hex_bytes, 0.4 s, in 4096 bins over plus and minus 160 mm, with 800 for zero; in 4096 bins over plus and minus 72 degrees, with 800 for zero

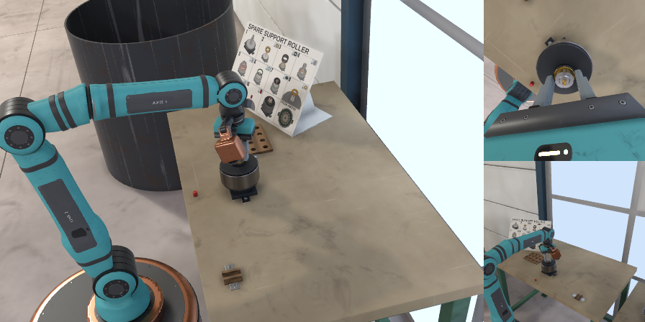R -105 939 1328, 0 100 0, 97 0 -25, 41. Base. Camera 1063, -6 59 81, 100 10 0

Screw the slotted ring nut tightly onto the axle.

8028038007FA7FC2E1A11800800800
